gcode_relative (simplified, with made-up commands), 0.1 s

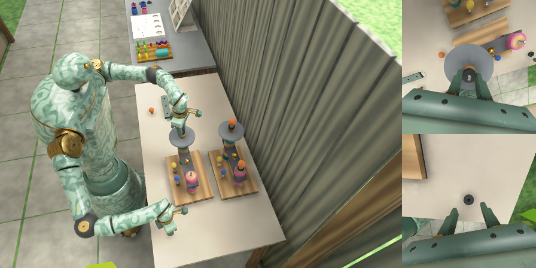R 470 -431 76, 0 0 -100, 53 -85 0, 52. L 520 -45 302, 0 -1 -100, -32 -95 1, 29. Base. Camera 625 -856 1309, -1 62 -79, 100 2 0

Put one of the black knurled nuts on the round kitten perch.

T2 G91 G1 X0.0 Y0.0 Z0.0 A0.0 B0.1 C-10.9 S18.1
